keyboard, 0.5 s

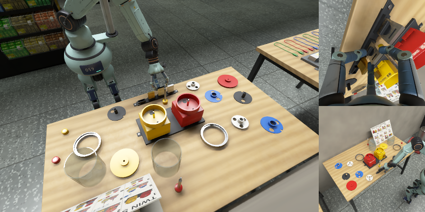R -19 652 717, 19 87 -46, 34 -50 -80, 36, tips 0 -23 144, 26 11 145, -25 11 145. Base. Camera 718, -2 76 65, 100 3 0

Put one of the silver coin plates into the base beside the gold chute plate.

> a15 r72 s15 x15
